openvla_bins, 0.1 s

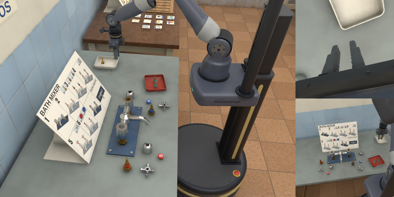R -176 -243 1495, -2 75 66, 18 -65 74, 22. Base. Camera 1732, 2 -75 -66

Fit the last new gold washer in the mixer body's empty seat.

112 123 138 128 128 128 52 128 128 128
